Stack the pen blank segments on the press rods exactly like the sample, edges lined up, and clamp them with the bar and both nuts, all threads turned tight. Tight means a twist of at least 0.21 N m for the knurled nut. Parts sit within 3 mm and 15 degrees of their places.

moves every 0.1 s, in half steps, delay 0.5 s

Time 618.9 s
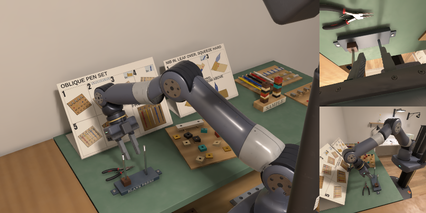C531 R472697496537585462571500570034e513610472

R604510516500466500500
R604510516500466500500
R604510516500466500500
R602510515500466500500
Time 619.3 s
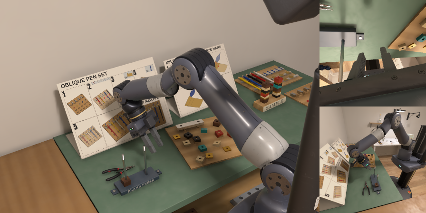C531 R494699505546585473550500587034e521601473

R598510513502468500500
R577508511502474500500
R554504507500482500500
R529502503500490498500
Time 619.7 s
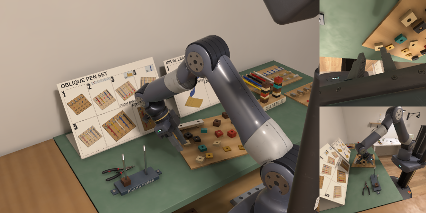C531 R513701509551585484529500596034e529594472

hold
R502500500
hold
R502502500
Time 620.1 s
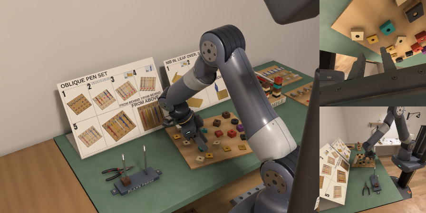C531 R535703512553585498504500600034e538587471

R502514500
R502528500
R502540500
R502544498
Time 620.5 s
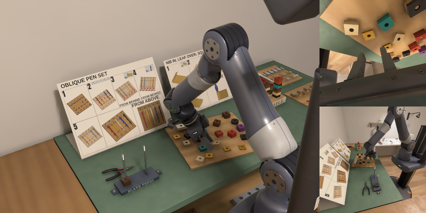C531 R537703513553585499502500600034e539587471

R502534500
R502520500
R502508500
hold
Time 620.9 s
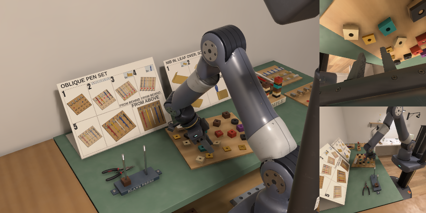C531 R537709513554584499502500600034e537590474

hold
R502498498500500502466
hold
hold
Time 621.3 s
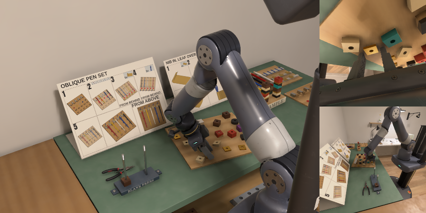C531 R538715513553584499502500600034e535593477

R500500500
hold
hold
R502478500
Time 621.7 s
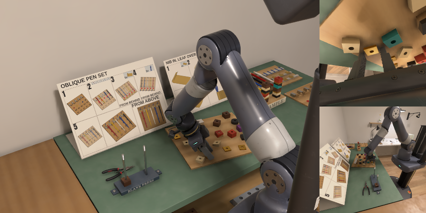C531 R538714513553585499502500600025e535593476

R497456496500502500500
R477438486500510500500
R451432474500520500500
R433432467500526500500
R426440462500528500500
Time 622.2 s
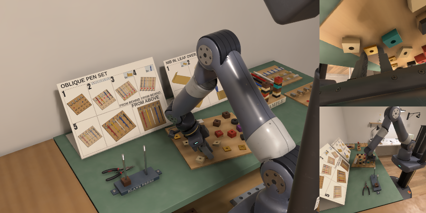C531 R537714513553585499502500600025e535593476

R424444460500530500500
R422442461500532500500
R422444461498532500500
R422446461498532500500
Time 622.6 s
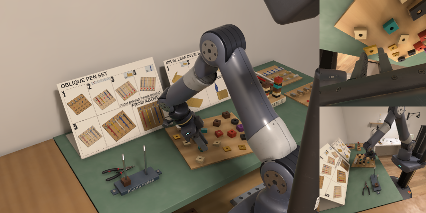C531 R528699508552585493515500599025e536587468

R418448459500532500500
R414454458500532500500
R413466456498534500500
R409474455498536500500
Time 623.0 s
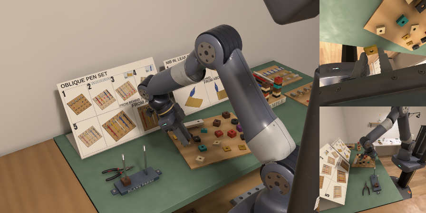C531 R512688500550585483534499594025e533586465

R407484455500536502500
R407496455500536502500
R405502456500536500500
R412508459500534500500
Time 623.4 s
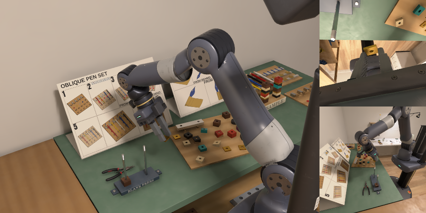C531 R491676490543585469558499581025e526589461

R443520473498524502500
R474530488500512502500
R493520495500504502500
R500508498
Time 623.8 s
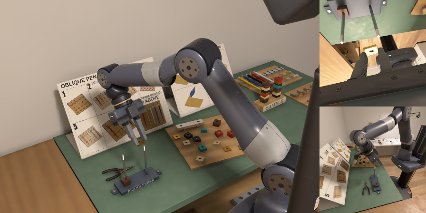C531 R473674481535585460576499565025e520593461

hold
hold
hold
hold
